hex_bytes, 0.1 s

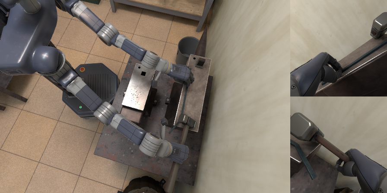R 162 836 20, 14 99 1, 96 -13 -26, 0, tips 8 49 123, 21 48 120, 6 45 72, -9 36 63, -22 38 64. L 215 801 344, 47 87 -12, -84 49 22, 0, tips 14 -46 121, 21 -53 125, 4 -57 125, -12 -52 121, -28 -52 110. Camera 1646, 0 95 32, 100 0 0

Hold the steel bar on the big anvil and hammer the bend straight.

7FE7E482B82580781BFF78008008008008008008008008008008008008008008007FE8008008008007FFFFF7FF7F17FF8008008007FC80D7F6800800800800800800
